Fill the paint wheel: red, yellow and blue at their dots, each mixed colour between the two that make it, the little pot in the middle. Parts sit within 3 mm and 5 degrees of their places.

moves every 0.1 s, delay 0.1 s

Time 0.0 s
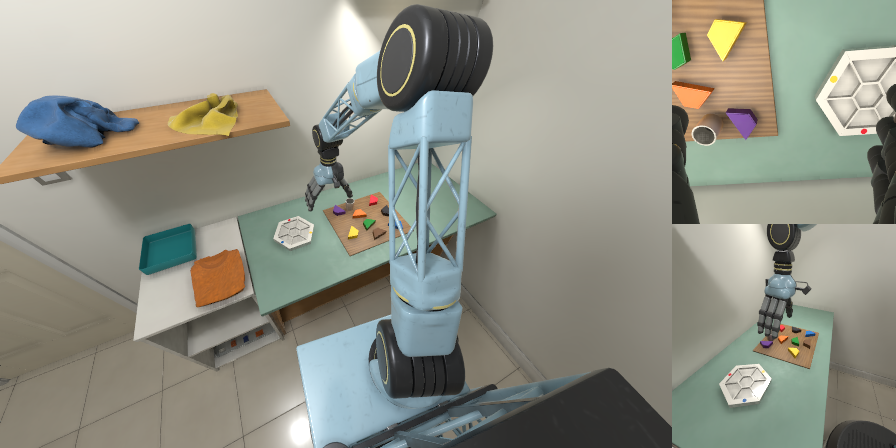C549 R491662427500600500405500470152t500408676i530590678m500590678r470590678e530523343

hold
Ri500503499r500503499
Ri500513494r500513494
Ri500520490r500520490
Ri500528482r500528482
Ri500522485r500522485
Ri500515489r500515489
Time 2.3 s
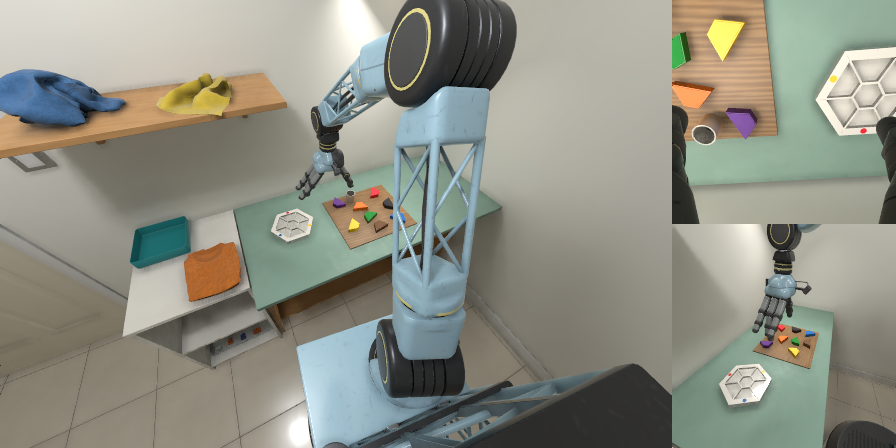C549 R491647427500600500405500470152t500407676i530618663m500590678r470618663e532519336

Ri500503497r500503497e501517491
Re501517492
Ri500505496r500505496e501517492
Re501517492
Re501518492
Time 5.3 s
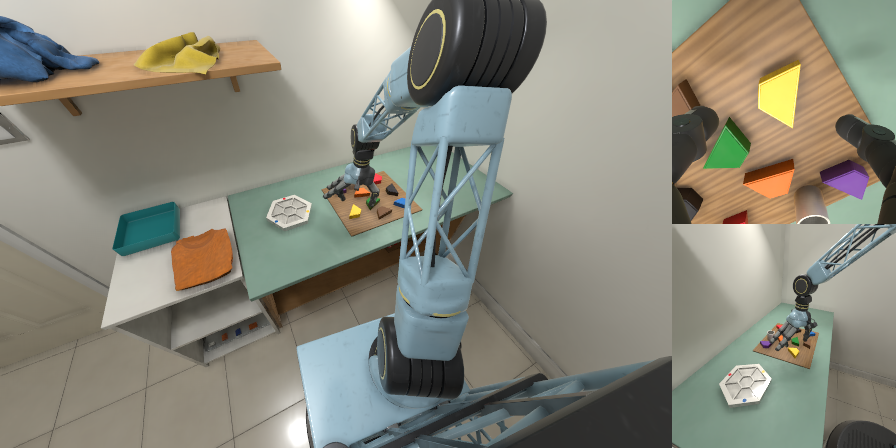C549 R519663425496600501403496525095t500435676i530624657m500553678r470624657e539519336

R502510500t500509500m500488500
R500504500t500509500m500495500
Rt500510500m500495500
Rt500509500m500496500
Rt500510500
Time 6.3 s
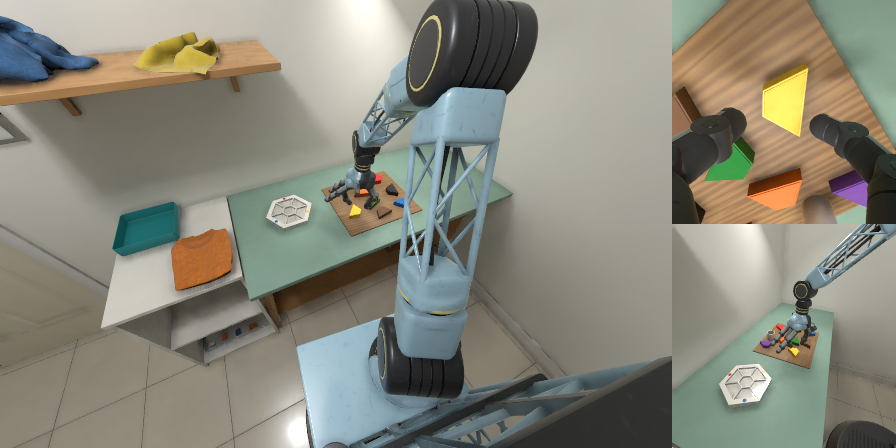C549 R520666424496600501404496526045t500459675i530622659m500527676r470622659e539520339

Rt500500501m500511503
Rm500505501
R500501500
R499506500
R498512500500501500500
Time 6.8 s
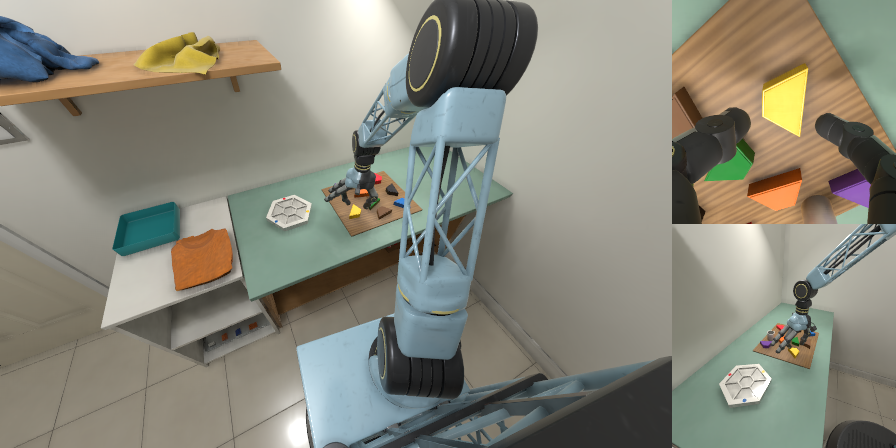C549 R520666424496600501404496526054t500460676i530625657m500537678r470625657e539520339

R498515500
R499514500501501500500
R499514500
R500514500t500502500m500498500
R500511500t500505500m500495500
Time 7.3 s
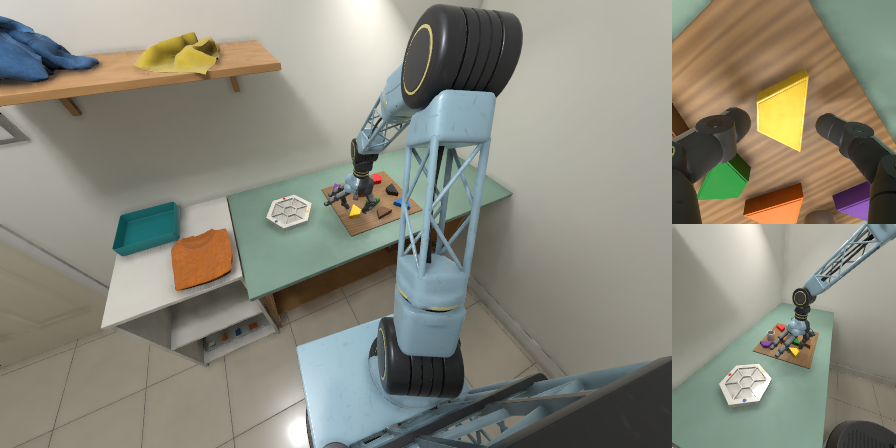C549 R519674425496600501404496527054t500460676i530625657m500537678r470625657e538523342

R500506500t500505500
Rt500505500m500495500
Rt500505500m500495500
Rt500505500m500495500
Rt500505500m500495500
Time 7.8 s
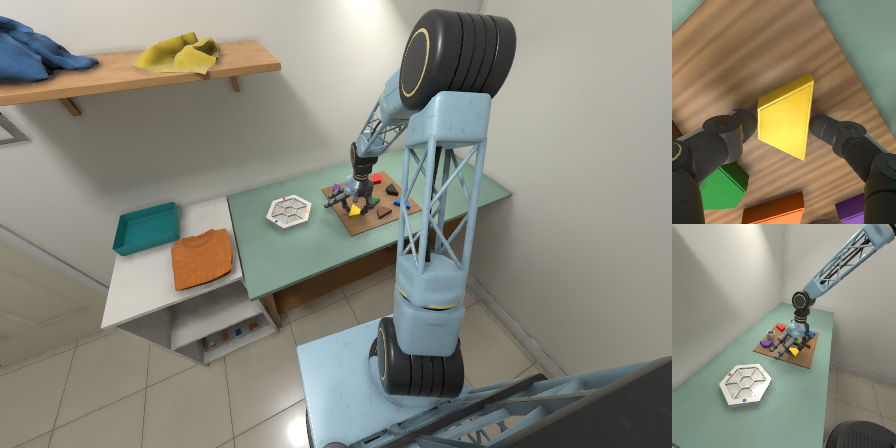C549 R520676425496600501404496527040t500467676i530625657m500530678r470625657e538524344

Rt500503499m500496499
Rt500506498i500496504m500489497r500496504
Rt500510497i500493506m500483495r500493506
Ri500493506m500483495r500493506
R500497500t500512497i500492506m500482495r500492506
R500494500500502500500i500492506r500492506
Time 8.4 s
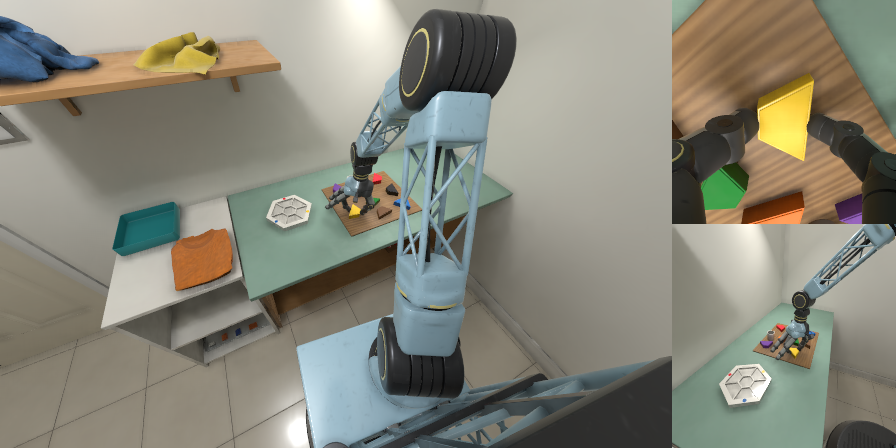C549 R520676425496600501404496527037t500468676i530618662m500529678r470618662e538524344

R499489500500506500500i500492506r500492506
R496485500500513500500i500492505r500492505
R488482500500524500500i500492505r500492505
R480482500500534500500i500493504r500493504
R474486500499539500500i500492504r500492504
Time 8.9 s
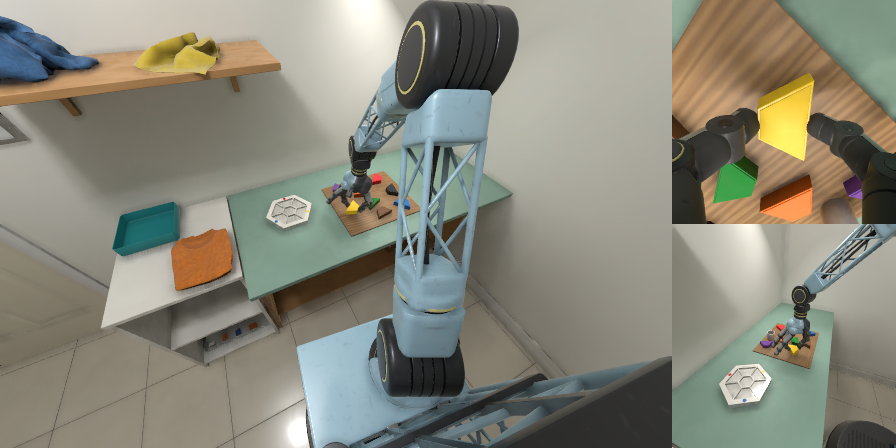C549 R516670425496600502414496550037t500468676i530606671m500529678r470606671e535521340

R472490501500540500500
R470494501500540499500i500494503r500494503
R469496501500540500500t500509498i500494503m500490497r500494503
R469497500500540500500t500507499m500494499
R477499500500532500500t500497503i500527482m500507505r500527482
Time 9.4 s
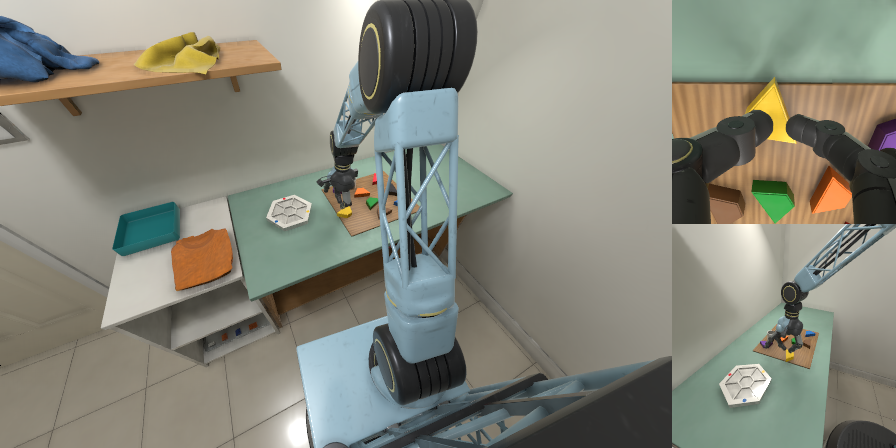C549 R502665425499600504468496595008t500480673i530597675m500511673r470597675e522520337

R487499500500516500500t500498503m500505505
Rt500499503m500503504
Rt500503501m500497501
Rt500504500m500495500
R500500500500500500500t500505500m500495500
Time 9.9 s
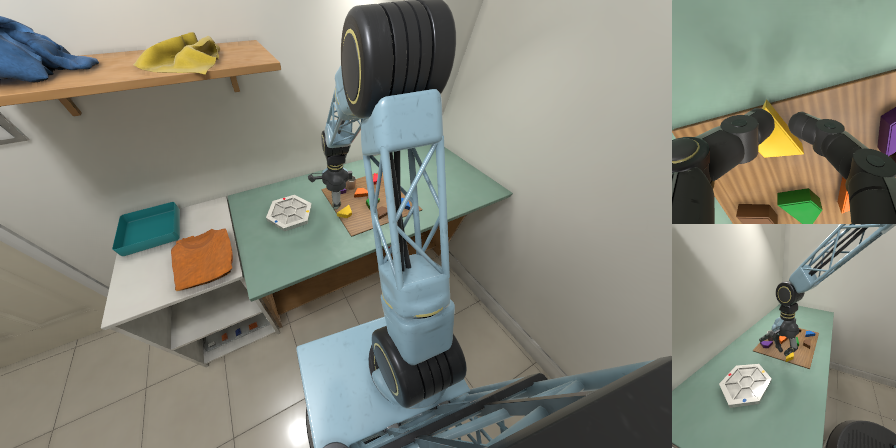C549 R497665425500600504489496599010t500480676i530624657m500513678r470624657e516521336

Rt500505500m500495500
Rt500501500m500502500
R503501500500496500500t500496500m500508500
R507502499500491500500t500492500m500512500
R515504498500481500500t500490500m500513500
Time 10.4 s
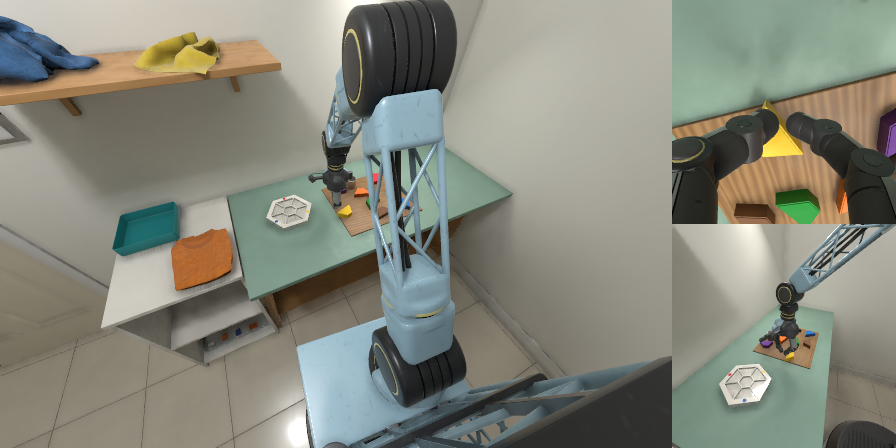C549 R498665425500600504486496599008t500482676i530625657m500514678r470625657e516521336

R522506498500471500500t500488500m500512500
R525507498500466500500t500488500m500512500
R521507498500468500500t500487500m500512500
R514504498500476500500t500489500m500511500
R509503499500485500500t500492500
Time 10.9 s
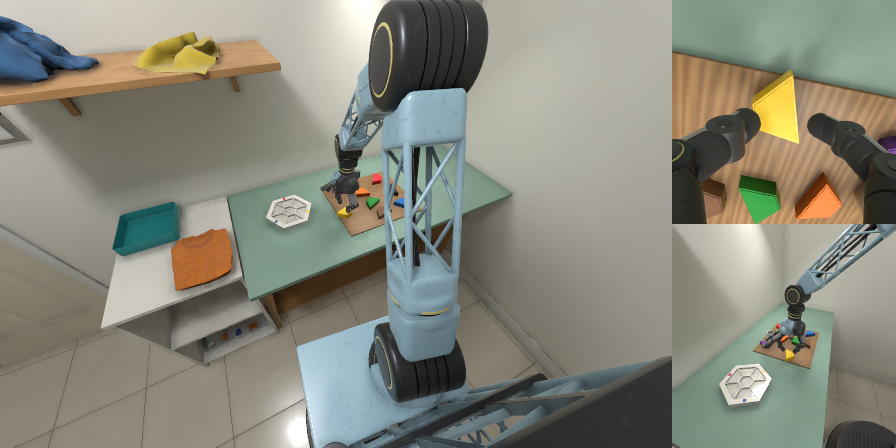C549 R508668424498600504440496580042t500466676i530625657m500532678r470625657e525521338

R505501499500492500500
hold
hold
hold
R501507500
R501513500
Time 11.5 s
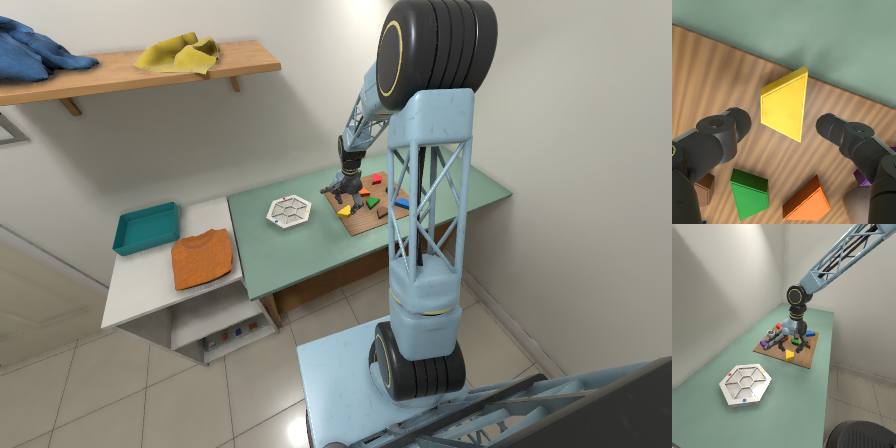C549 R509669424498600503432496573054t500460676i530625657m500537678r470625657e528521338

R500516500
R500514500t500502500m500498500
R500510500t500505500m500495500
R500507501
Rt500505500m500495500
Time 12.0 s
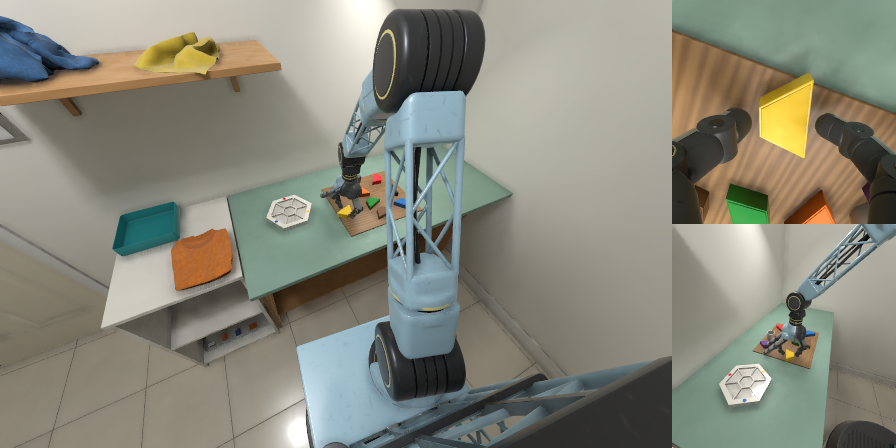C549 R510675424498600503432496573051t500462676i530625657m500536678r470625657e527523342

R500501500t500506500m500495500
Rm500495500
Rt500506500m500495500
Rt500502499m500496499
Rt500506498i500497503m500490497r500497503
Rt500510497i500493506m500484495r500493506
